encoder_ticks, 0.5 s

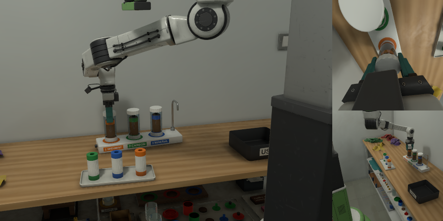R joints -46 74 102 56 -83 -72 96, 900 139 150, 0 0 -100, -95 31 0, 58. Torso joints 589. Base. Camera -515 594 613, 85 -45 -28, -47 -88 -2
1522,2894,3206,2681,1100,1231,3138,58,589,0,0,2048

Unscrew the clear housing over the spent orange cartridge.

1519,2888,3197,2681,1108,1228,2445,48,590,0,0,2048
